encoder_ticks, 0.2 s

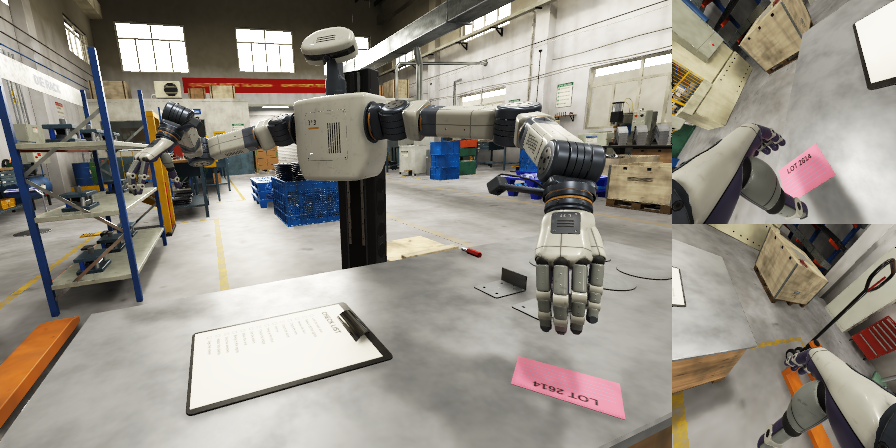R joints 61 64 -48 117 -121 84 -135, 539 -298 257, 0 0 -100, 100 0 0, 96, tips 15 -12 123, 21 106 124, 4 106 125, -13 107 122, -28 104 102. L joints 62 79 -75 64 102 -41 -26, 547 650 106, 0 8 -100, -100 5 0, 85, tips 15 3 125, 21 -97 126, 4 -97 125, -12 -98 122, -28 -98 106. Torso joints 512. Base. Camera 1093 630 349, -82 -52 -22, -52 85 -5
2745,2778,1504,3383,676,2999,510,96,15,-12,123,21,106,124,4,106,125,-13,107,122,-28,104,102,2751,2943,1200,2780,3206,1585,1756,85,15,3,125,21,-97,126,4,-97,125,-12,-98,122,-28,-98,106,512,0,0,2048

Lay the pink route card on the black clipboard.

2745,2779,1504,3383,676,2998,510,96,15,-12,123,21,106,124,4,106,125,-13,107,122,-28,104,102,2733,2921,1215,2707,3255,1581,1675,86,15,3,125,21,-97,126,4,-97,125,-12,-97,122,-28,-98,105,512,0,0,2048
